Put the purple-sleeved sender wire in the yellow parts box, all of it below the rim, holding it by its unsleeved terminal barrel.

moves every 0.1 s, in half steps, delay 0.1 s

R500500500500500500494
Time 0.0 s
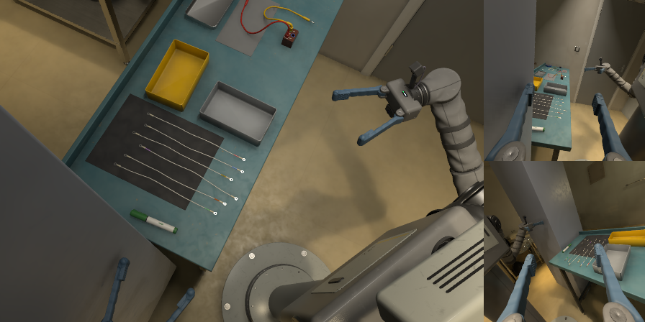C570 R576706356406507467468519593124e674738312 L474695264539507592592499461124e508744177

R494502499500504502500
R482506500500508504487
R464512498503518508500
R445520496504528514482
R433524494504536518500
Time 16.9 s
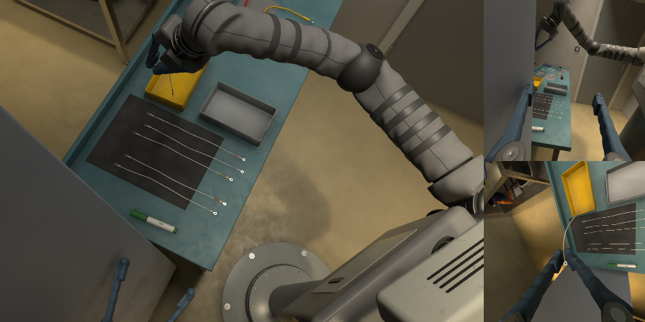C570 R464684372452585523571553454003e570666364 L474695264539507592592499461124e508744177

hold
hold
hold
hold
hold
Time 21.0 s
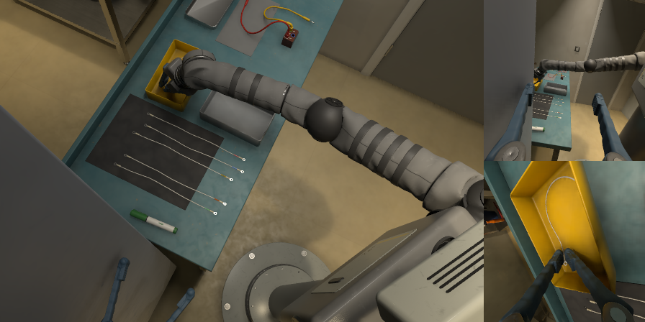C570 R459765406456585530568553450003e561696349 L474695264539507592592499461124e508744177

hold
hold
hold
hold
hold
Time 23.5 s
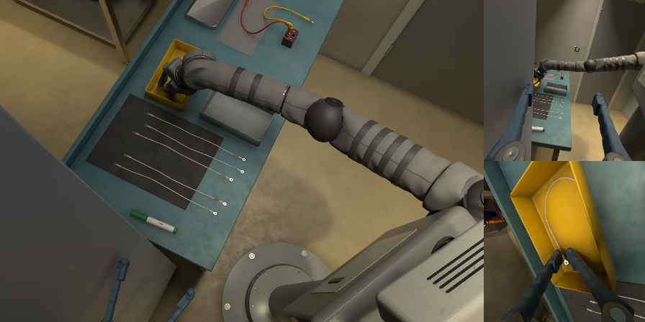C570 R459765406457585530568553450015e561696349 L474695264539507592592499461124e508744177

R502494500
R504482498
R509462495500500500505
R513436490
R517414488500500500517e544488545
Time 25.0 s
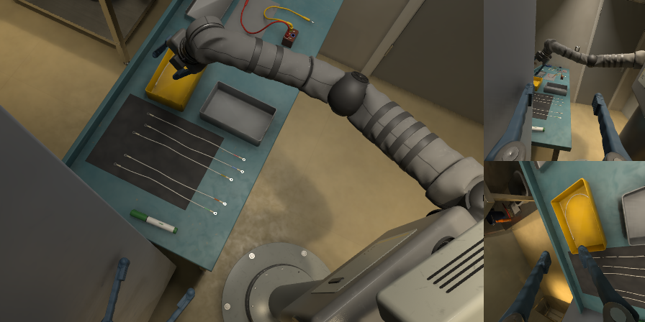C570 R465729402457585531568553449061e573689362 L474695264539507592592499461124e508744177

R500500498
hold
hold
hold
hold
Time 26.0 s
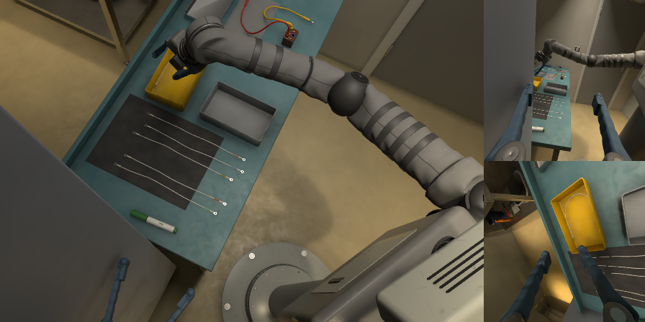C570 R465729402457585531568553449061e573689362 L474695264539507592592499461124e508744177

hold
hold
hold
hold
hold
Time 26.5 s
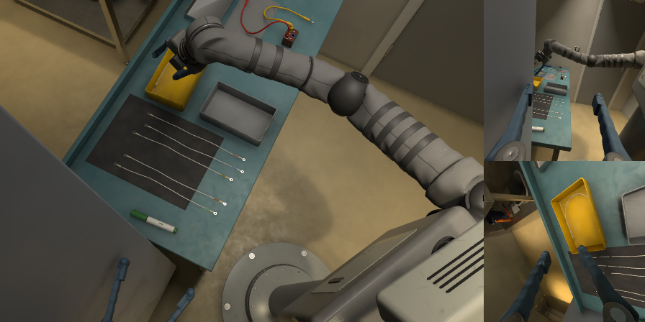C570 R465729402457585531568553449061e573689362 L474695264539507592592499461124e508744177

hold
hold
hold
hold
hold
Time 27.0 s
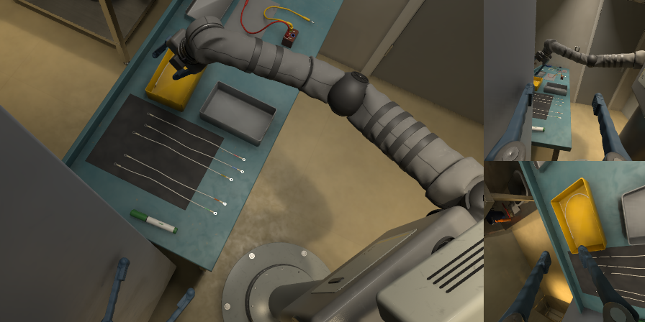C570 R465729402457585531568553449061e573689362 L474695264539507592592499461124e508744177

hold
hold
hold
hold
hold
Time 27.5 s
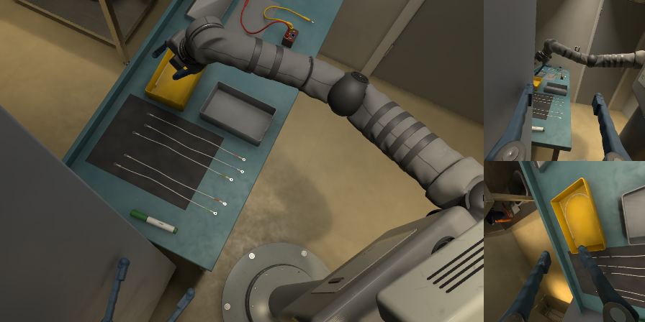C570 R465729402457585531568553449061e573689362 L474695264539507592592499461124e508744177

hold
hold
hold
hold
hold
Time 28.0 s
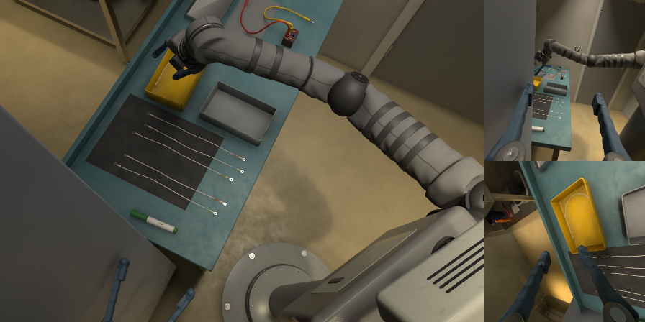C570 R465729402457585531568553449061e573689362 L474695264539507592592499461124e508744177

done
